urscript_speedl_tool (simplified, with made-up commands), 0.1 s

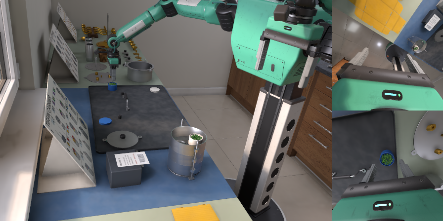R -247 657 1658, 0 100 0, -31 0 95, 67. L 293 217 670, 0 100 0, -60 0 80, 110. Base. Camera 1504, 5 46 89, 99 -10 0

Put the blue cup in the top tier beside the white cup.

right: speedl(in_tool([0.001, -0.003, 0.009, 0.00, 0.00, 0.00]), a=5)
right: rq_move(99)
left: speedl(in_tool([0.000, 0.000, 0.000, 0.00, 0.00, 0.00]), a=5)
left: rq_move(0)
set_base([0.000, 0.000, 0.00])
